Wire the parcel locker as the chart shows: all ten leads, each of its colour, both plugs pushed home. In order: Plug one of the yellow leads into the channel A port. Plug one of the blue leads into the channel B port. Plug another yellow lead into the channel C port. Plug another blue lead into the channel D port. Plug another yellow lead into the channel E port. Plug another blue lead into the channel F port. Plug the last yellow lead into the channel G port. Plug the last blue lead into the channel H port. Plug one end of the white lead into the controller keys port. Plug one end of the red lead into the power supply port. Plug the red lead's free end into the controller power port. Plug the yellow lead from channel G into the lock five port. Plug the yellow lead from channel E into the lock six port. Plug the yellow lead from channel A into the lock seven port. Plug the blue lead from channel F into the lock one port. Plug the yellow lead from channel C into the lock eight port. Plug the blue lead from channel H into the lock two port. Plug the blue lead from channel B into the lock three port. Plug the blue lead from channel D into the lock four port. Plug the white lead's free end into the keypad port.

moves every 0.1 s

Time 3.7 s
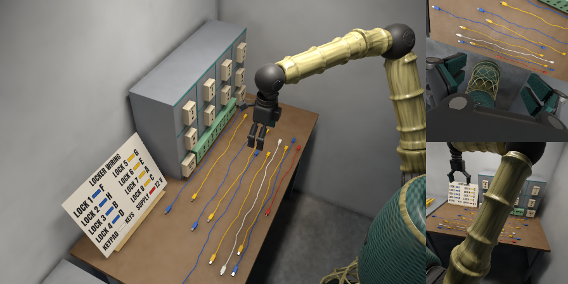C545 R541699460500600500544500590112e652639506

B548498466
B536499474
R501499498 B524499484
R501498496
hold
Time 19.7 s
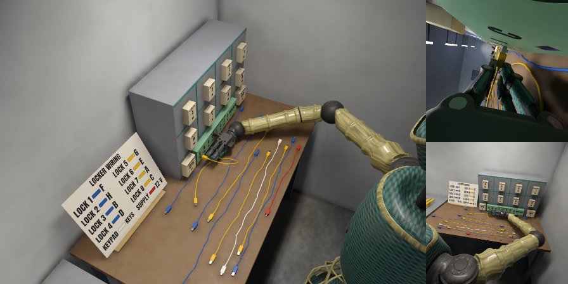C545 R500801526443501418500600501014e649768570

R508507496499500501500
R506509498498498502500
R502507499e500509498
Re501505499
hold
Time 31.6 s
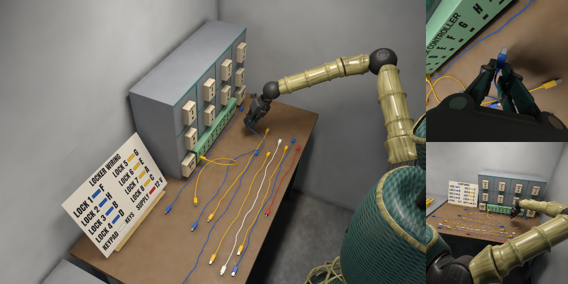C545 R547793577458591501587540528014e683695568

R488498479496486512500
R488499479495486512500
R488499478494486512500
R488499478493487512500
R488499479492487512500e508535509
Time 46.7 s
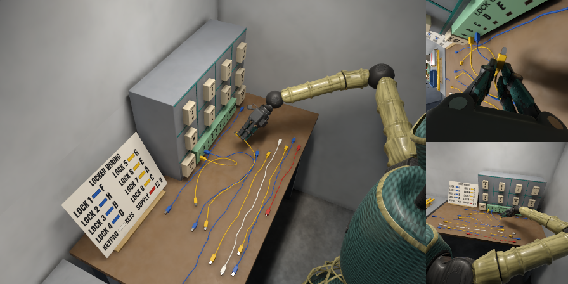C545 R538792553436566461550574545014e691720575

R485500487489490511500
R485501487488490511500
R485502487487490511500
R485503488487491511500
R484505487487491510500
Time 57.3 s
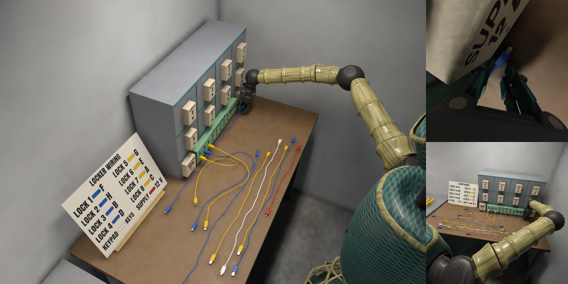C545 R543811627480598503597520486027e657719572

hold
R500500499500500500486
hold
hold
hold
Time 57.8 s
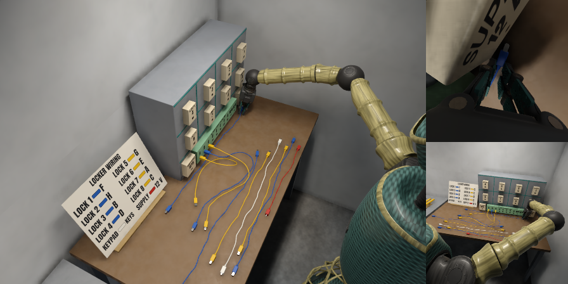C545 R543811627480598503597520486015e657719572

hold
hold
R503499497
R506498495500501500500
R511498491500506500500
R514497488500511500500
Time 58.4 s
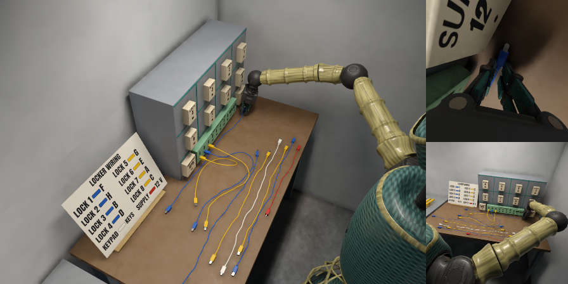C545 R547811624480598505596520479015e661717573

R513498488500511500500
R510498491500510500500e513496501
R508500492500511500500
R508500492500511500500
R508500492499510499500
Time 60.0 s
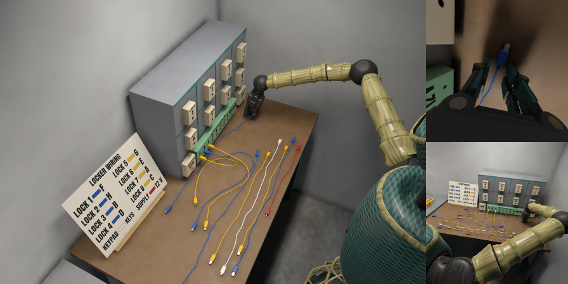C545 R554811618482598510586520453032e669712573

hold
R500490499
R500482499500500499500
R499481500500502493500e488491496
R497486500501504487500
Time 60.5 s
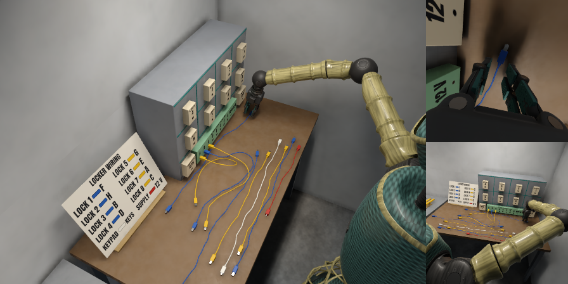C545 R554805618489599510586514452032e668709572

R495493500501504484500
R497496500500504485500
R499498500500503490500
hold
hold
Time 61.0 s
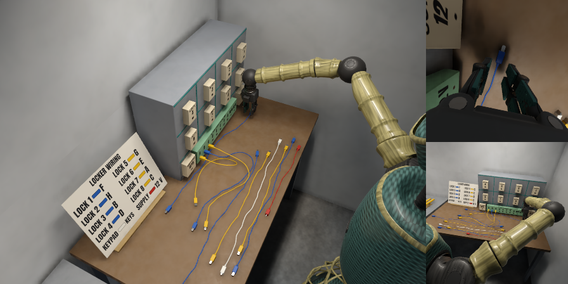C545 R553804619507599511585500447032e654706568

hold
hold
hold
R500507500
R500514501501501500500
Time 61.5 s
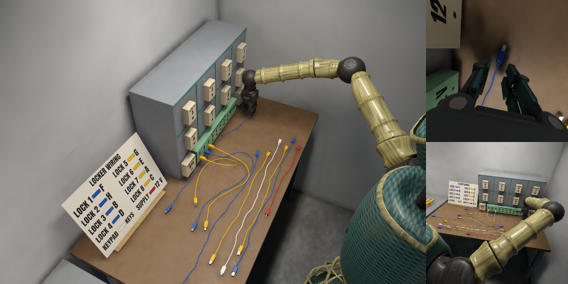C545 R553806619507599511585500447032e653706568

R500515501
R501512500500501500500e498507502
R501509500e500507502
R500507500e499505501
R499504499e499503501
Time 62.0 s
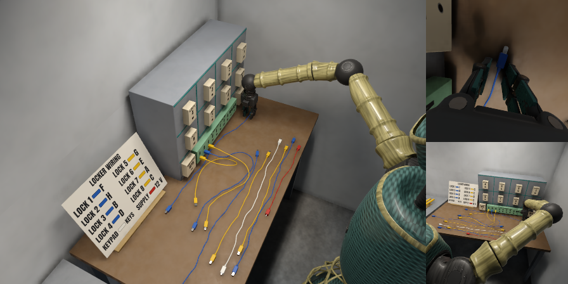C545 R553812619507599511584500446032e652709569

R500501499
hold
R500500499
R500500499500500500468
hold
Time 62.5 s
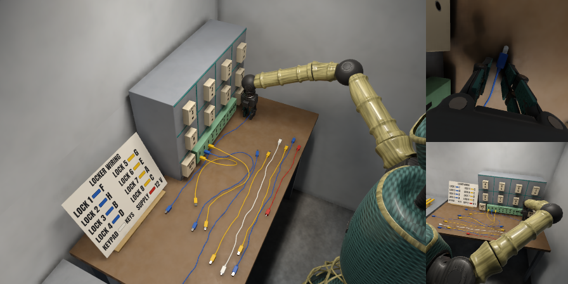C545 R553812619507599511584500446022e652710569

hold
hold
hold
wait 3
R501485499501499500500
R501471497501496501500
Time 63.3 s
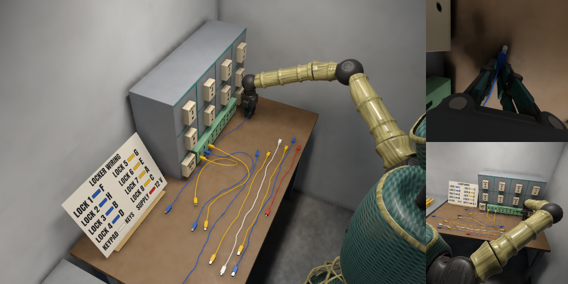C545 R553810619507599511585500447014e653708569

R500466490502490503500e519486500
R498471484503486505500
R496480480503484506500
R494486477502483507500
R493491476502482507500
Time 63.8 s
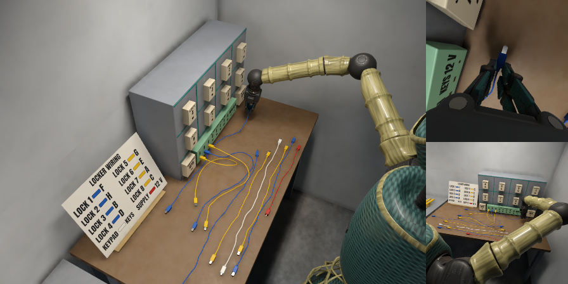C545 R552797611494598516595511470014e665702569

R492493477501483508500e523505504
R493495478501483509500
R494496479501483509500
R493496479500484509500
R493496479499484510500
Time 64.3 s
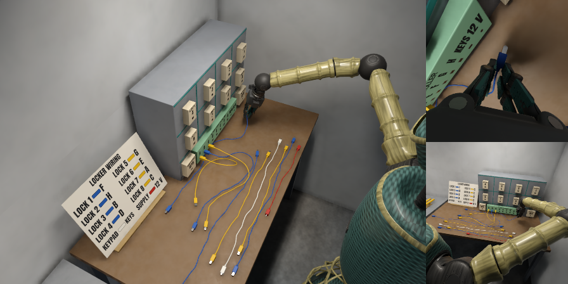C545 R548794599473595514596527502014e677704571

R493497480498484511500
R494498481498484511500
R494498480497485511500e520520505
R493498480497485511500e519522505
R494498480496485512500
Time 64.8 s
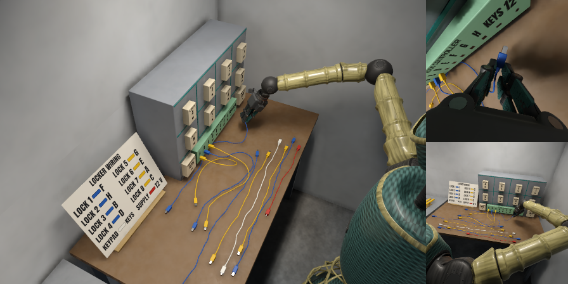C545 R544793588453588499585545528014e687713573

R494498480495486512500
R494499480494486512500
R494499480493486512500
R493499480492486512500
R493499480492487512500
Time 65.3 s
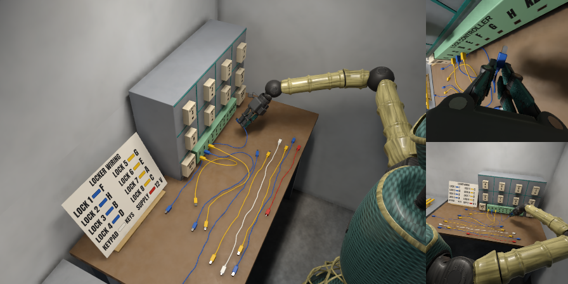C545 R541792577438575475563566542014e693724575

R493500480491488512500
R493500480490488512500
R493500479489488511500
R493500479489488511500
R492501478488489511500
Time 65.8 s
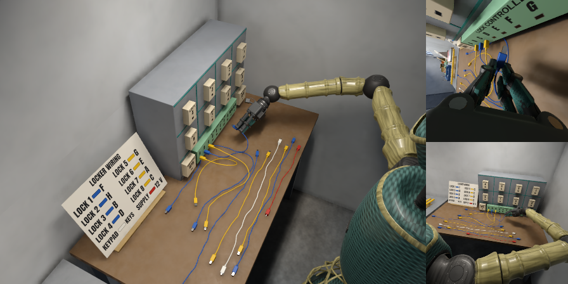C545 R537792566433554449537584540014e692736576

R491502479487490511500
R490505478486490511500
R489507478486490510500
R488510480486491510500e477532500
R486514484485491509500e475536498
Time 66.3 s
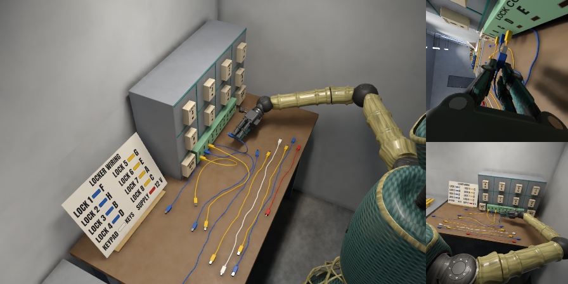C545 R531794554437526427514596522014e683749577

R484519489485492508500e468533497
R481520493487494507500e465530496
R479517498490496506500
R479512503493497504500
R482508505
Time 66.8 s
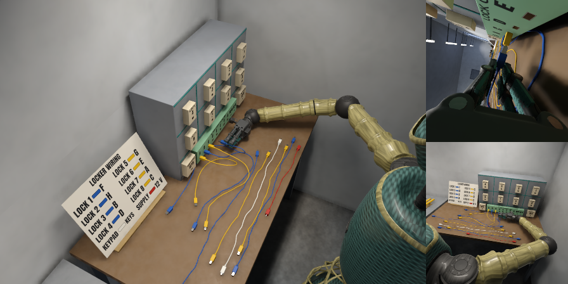C545 R522803552444502417501600502014e665764574

R485504505499500500500
R492501503
hold
hold
hold
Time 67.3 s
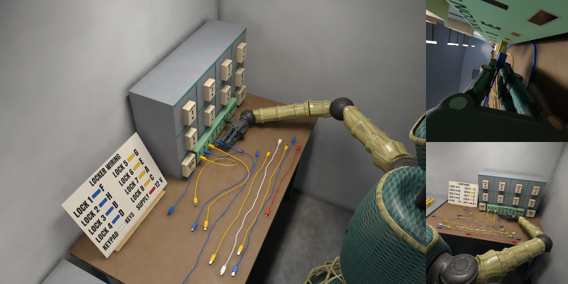C545 R518805554444501417501600501014e660765573

hold
hold
hold
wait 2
R496500502500499500500
R492500504500498500500
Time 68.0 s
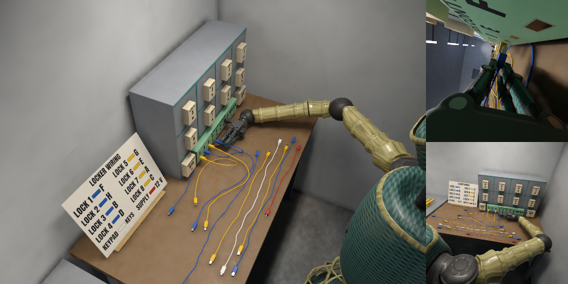C545 R516805555445501416501600501014e659765573

R490500504
R492500503
R496499501
hold
hold
hold
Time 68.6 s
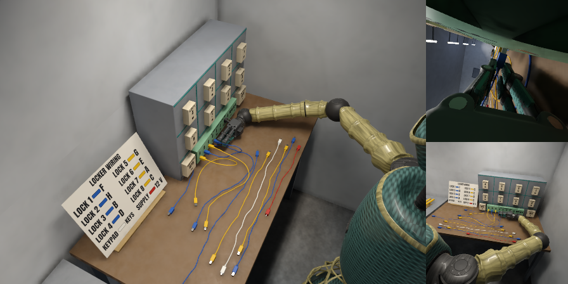C545 R514805556446501416501600501014e655766572

R496500501
R493500503
R492500503
R491499504
hold
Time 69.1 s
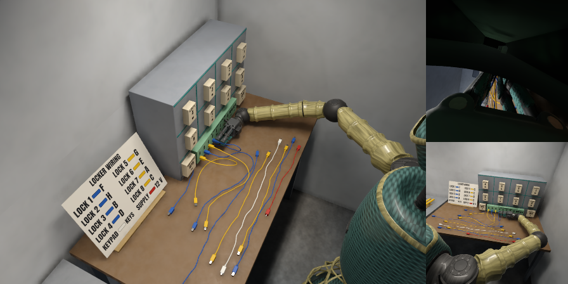C545 R512805557447501415501600501014e651766571

hold
hold
R498500500
R500500499
hold
hold
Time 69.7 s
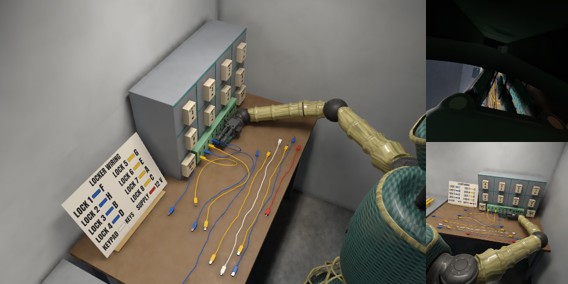C545 R512805557446501416501600501014e652766572

R499500499500500500518
hold
hold
hold
hold
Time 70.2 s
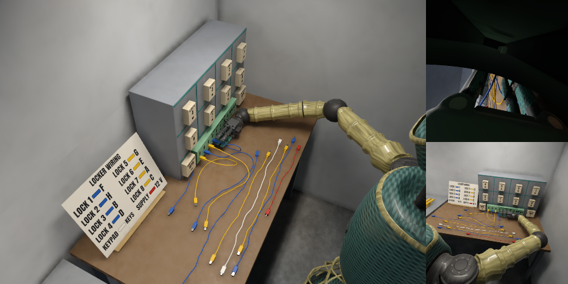C545 R512805556446501416501600501032e652766572

hold
hold
hold
R506498508
R513496516
R517489520502500499500
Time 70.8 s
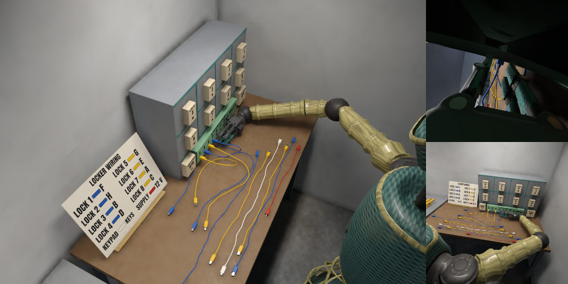C545 R516804561446502416501600501032e654765572

R516482517506500497500e517485505
R512477509511501495500
R508477501514502493500
R506479497516502492500
R507481496516502491500
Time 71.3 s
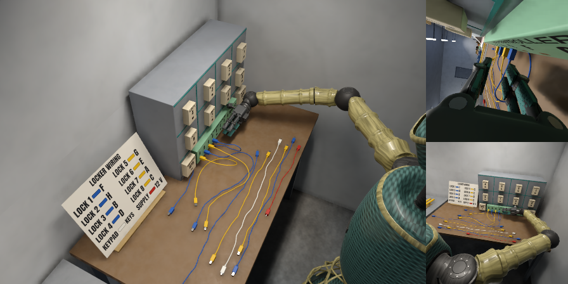C545 R521793564445527421512596524032e664751575

R509483496516503491500
R510486495516504491500
R511488494516504491500
R512491492516505491500
R514494492515506490500e517473499
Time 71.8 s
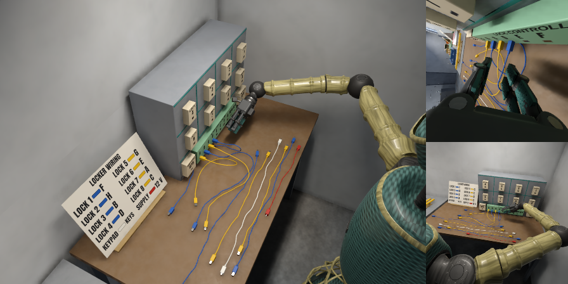C545 R527786562446557438531582549032e674734576

R514496491514506490500e515475498
R514497491514507490500e513473497
R514498491514508490500e510472496
R514498491513508489500e507471495
R514499491512509489500e504473495
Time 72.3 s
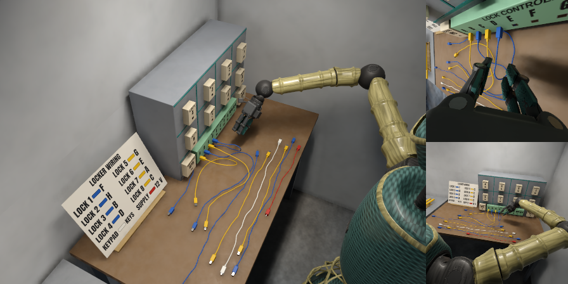C545 R535785557452579463552560561032e681719575

R514500491511510489500
R514500490510511489500
R514500490509512489500
R514500490509513489500
R514500491508513489500
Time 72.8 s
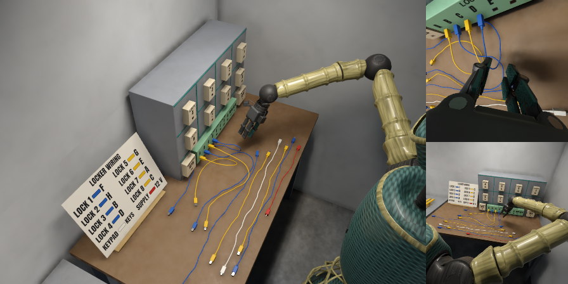C545 R543786552463592489575537555032e681704571

R514500491506514490500
R513501490505515490500e489479492
R514501490505515490500e488480492
R514501490504516491500e488480491
R514501490503517491500e488482492
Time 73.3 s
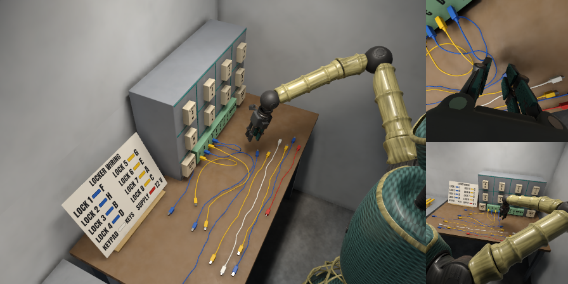C545 R551786548478597506593519532032e676692566

R514502490502516492500e488484492
R514503490501516493500e489485492
R514502489501517493500e490487493
R514502490500518494500
R514504490500518495500
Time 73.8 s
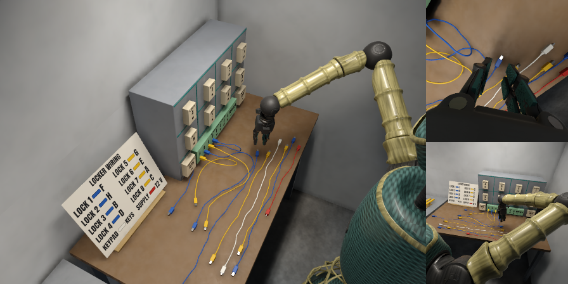C545 R559788543493599512600507500032e671685563

R515505490500517495500
R515507489500517496500e495494497
R514509490499518497500e495497498
R512513492499517497500e494499499
R509515494500515498500e493501500
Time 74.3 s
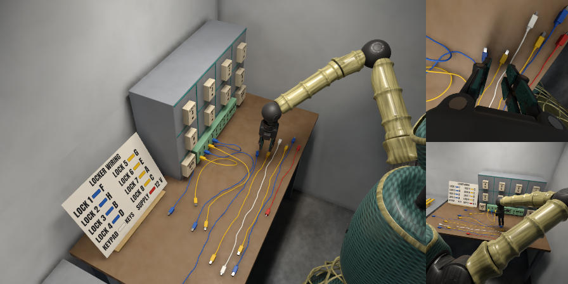C545 R566793538503599512595501468032e668682561

R506515496500512499500
R504514498499510499500
R503513498499506499500
R502511499500503500500
R501506499
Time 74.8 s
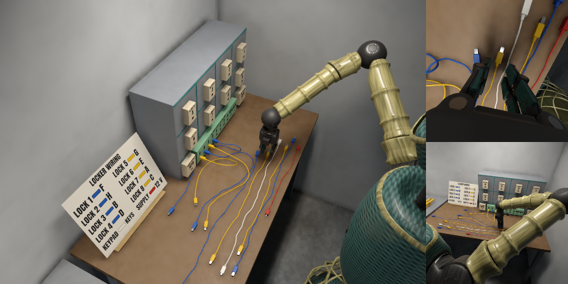C545 R568800537506599511590500455032e665683561

hold
hold
hold
hold
R500509500498500501489
R500518501496500502500e503515508
